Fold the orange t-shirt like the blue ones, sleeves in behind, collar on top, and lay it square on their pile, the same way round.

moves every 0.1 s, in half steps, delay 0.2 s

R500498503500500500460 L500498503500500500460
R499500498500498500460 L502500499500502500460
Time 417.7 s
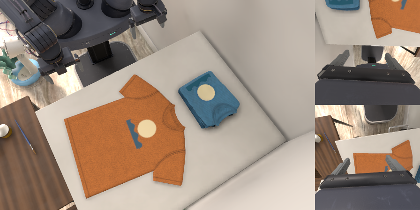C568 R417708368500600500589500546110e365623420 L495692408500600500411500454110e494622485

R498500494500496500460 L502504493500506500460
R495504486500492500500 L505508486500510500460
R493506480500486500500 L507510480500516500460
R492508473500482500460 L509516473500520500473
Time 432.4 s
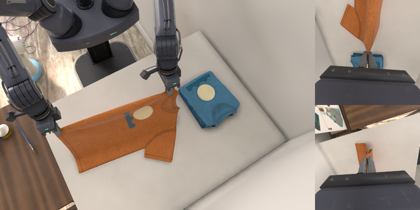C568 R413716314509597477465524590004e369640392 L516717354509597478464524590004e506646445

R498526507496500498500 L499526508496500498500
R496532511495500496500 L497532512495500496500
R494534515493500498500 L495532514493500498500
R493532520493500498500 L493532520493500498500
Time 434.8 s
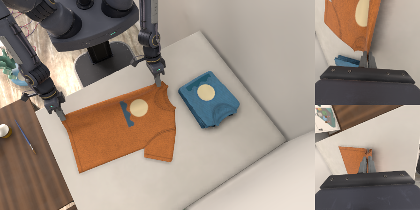C568 R404748337518588455468548581004e373631402 L506748377517588455468548582004e495634452

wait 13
R499504506499500498500 L498502504499500498500
R499508508497500500500 L496508508497500500500
R495514514496500498500 L495514514496500498500
R495516519496500498500 L495520519496500498500
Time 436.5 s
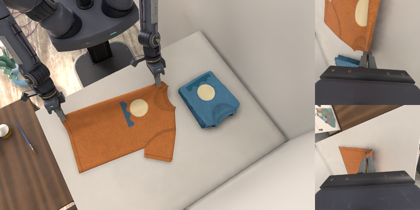C568 R404749337518587455468549581004e373631402 L506748378518588455468548581004e494634451

R490518523494500499500e583504507 L490520523496500498500
R490516523494500499500e585508505 L489518526495500496500
R490516523493500498500e570512502 L491514524495500496500e378528460
R489516526493502498500e559516498 L494512525492498496500e411532470
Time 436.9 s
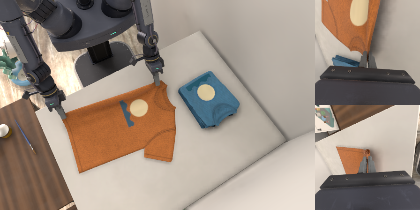C568 R403752341519586452468551580004e387631403 L505753381518586453468551580004e477634445

R491514527493500498500e548516496 L495514526493498498500e433532476
R491514527493500498500 L492514526493500498500e439532479
R488514527493500498500 L489512529493500498500
R489510526494500499500 L489510529495500496500
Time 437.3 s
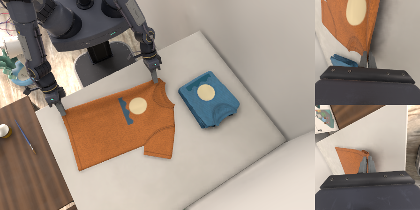C568 R401756346520583449469555577004e400634403 L503756386520584449469555578004e455641438

R489508529496500498500 L489510529495500496500
R489508531496500498500 L490510530
R489508531496500498500 L490508530496500498500
R491506527496500498500 L491506527494500499500
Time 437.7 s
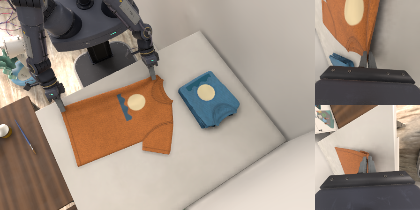C568 R399758351521581445470559575004e406637402 L501759392522581445470559575004e445647435

R493504520496500498500 L493504520
R495502514 L497500515
L497500510499500498500
R499498506
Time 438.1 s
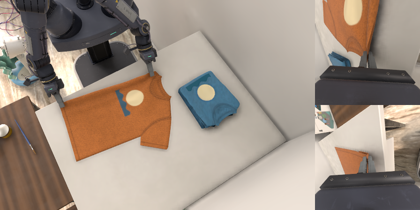C568 R396760357523579443471561574004e409640400 L499760397522579443471561573004e439651434

hold
hold
hold
R500496503500500500518 L500498503500500500518
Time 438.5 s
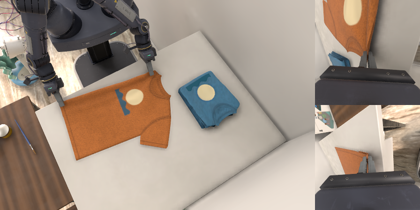C568 R396760358523579443471562573004e409641399 L498760398523579443471562573004e438651434

L500496503
R500496503
hold
L500498503
hold
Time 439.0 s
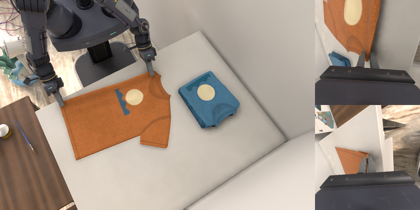C568 R396760358523579443471561574004e408640400 L498760398523579443471562573021e438651434

hold
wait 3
R497498510 L497498510
R495496516 L495496516
R491492522 L493492523
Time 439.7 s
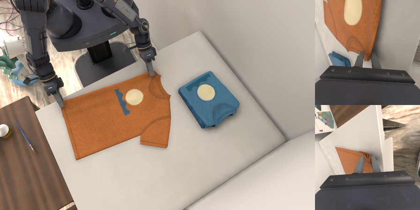C568 R396760358523579443471561573022e408640400 L498760398523579443471562573022e438651435

R491488524 L491490524
R493486523501500502500 L493488523504500502500
R493484518505500504500 L493484518507500502500
R495480514510500503500 L495480514508500504500
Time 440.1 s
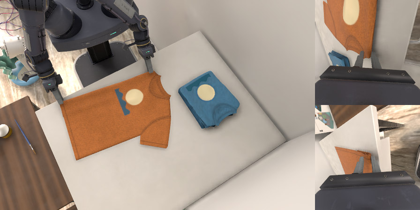C568 R395758362523579443471561573022e407639401 L497758402523579443471562573022e437649436

R495476514511500504500 L494478512509500505500e532452536
R496474511511500504500 L497474510511500504500e541446544
R499472508511500504500 L499470508511500504500e552442551
R499474506508500504500 L499474506508500504500
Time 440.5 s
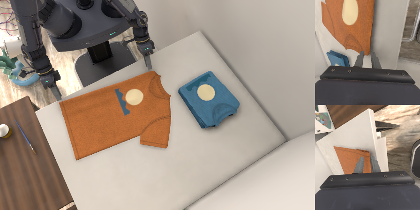C568 R393755365521583448470556577022e401631408 L495755405521583448470556577022e441641443

R500478503505500504500 L500480503507500502500
R498488501 L501488502
hold
hold
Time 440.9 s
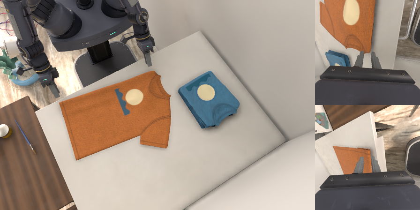C568 R393749366518586453468551580022e390624416 L495750406518586453468550580022e452630452

R501498502
B501500500
B509500500
B524500500
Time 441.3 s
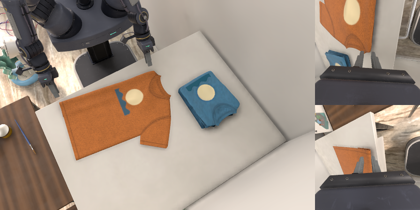C568 R393749366518586453468550580022e389624417 L495749406518587454468550581022e453629453

B540500500
B550500500
B550500499
B546500499
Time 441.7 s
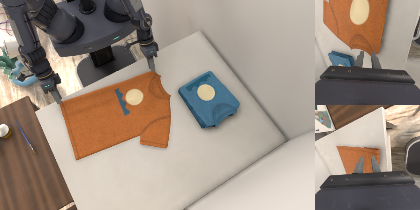C568 R398749355518586453468551580022e393624408 L501749395519587454468550581022e457629445

L498498504 B533500500
B518500500
hold
hold
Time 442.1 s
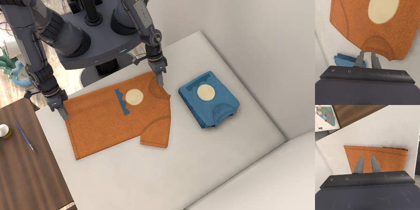C568 R407749339518587453468550580022e402624392 L509749379518587454468550581022e466629428

hold
hold
hold
hold
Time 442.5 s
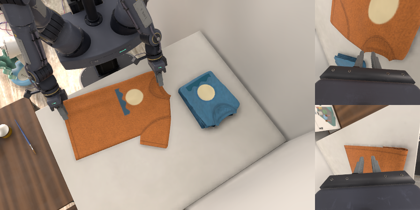C568 R406749340518586453468550580022e402624391 L508749380518587454468550581022e466629427

hold
R502500496503500500528 L500500497503500500528
R504500489507500502500 L501502489507500502500
R505500484508500504500 L503502485508500504500
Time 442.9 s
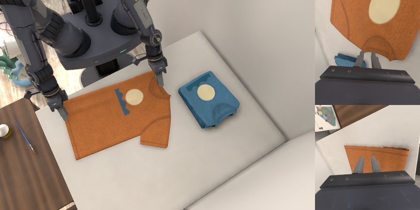C568 R406749339518587453468550581022e402624391 L509749379518587454468550581022e466629427

R507500482508500504500 L505502484509500505500
R507500482510500503500 L504502482509500505500
R505500481511500504500 L507496477507498502500
R503500480508500504500 L505496481507500502500
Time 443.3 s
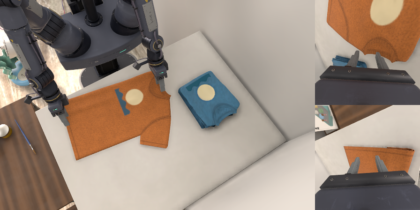C568 R408750335516590459467544584050e396624389 L509750376516590460467543584050e482627429

R503498480508500504500 L502498483508500504500
R508500481508498504500 L504500482509500505500
R509502478511498504500 L503504478512500506500
R511506474516498505500 L503506475515500506500
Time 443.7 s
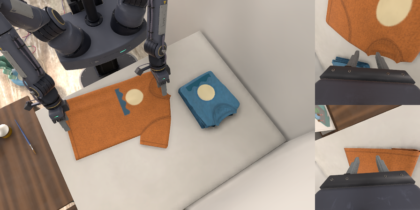C568 R408750330513593465466537586050e380627384 L511750371514593466466537586050e505628433

R509508473518500507500 L505508474518500507500
R509510476518500507500 L506510475518500507500
R510510477518500507500 L506510478516500508500
R509510478518500507500 L504510479516500508500
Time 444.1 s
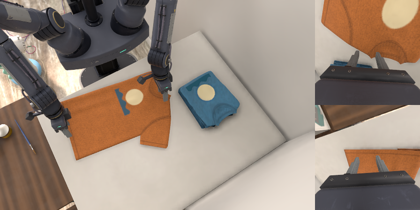C568 R410751324509597476464525590050e375632378 L512751365510597477464525590050e515634430

R507512480518500507500 L505512481516500508500
R507514482516498505500 L507514482516500508500
R506520485515500506500 L506522485515500506500
R506528488512500506500 L506530488514500505500
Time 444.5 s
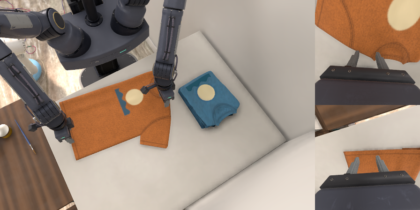C568 R412754319504599490463511592050e376638369 L513754360504599490463511592050e520641424

R504528492509500505500 L504528492511500504500
R502520496507500502500 L504520495507500502500
R502510499 L502510499
R500502500500500500500
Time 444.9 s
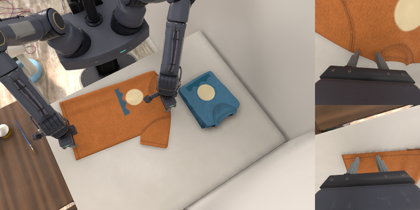C568 R413760317500600499463501593050e379645362 L514760358500600499463501593050e523649417

hold
hold
R500500503 L501500502
R500502503 L500502500
R500506503 L498506501
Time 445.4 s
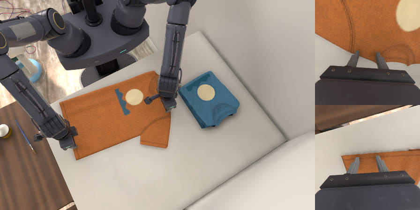C568 R413761316500600500462500593050e380646360 L514761357500600500463500593050e523650416

R500508500 L500508503
R500510500 L500510503
R500508500 L500510500
R500506503 L500506500
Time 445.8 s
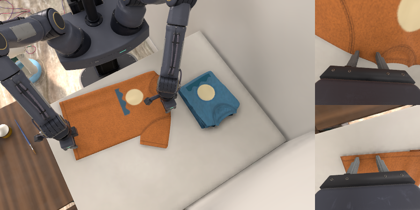C568 R413762316500600500462500593050e380647360 L514762357500600500463500593050e523651415

R500504503 L501504502
hold
hold
R500504503500500500497 L500502503500500500497
R499504506 L499502506
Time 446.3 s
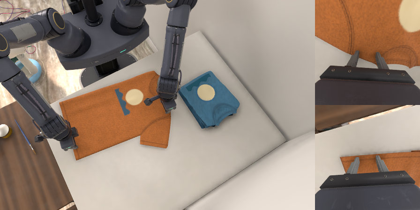C568 R413763316500600500462500593050e380647359 L514763357500600500463500593050e523652415

R498504507 L498502507
R498504507500500500497 L498502507500500500497
R498504507500500500497 L498502507500500500497
R498504507500500500497 L498502507
R499504508500500500497 L498502507500500500497
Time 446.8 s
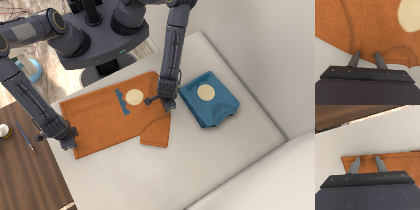C568 R413763317500600500463500593046e380647359 L514763358500600500463500593046e523652415

R499504508500500500497 L498502507
R498504507500500500497 L498502507500500500497
R496504508500500500497 L499502508
R497504510502500499497 L499502508500500500497
